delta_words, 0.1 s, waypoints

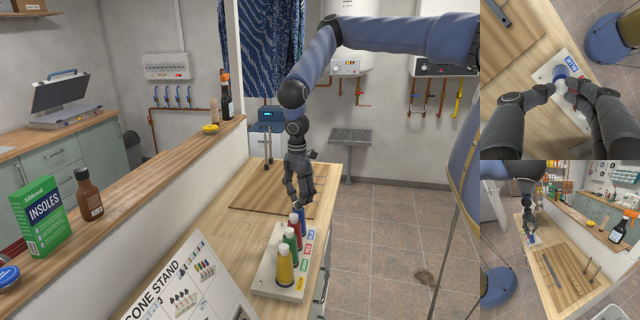R 153 580 987, 0 100 0, 50 0 -87, 14, tips 0 -19 175, 15 18 178, -15 18 177. Base. Camera 1600, -3 39 92, 100 7 0

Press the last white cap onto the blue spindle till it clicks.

R down 3 near 1 cw 1 open 2t500498500i500501500m500501500 B500500500
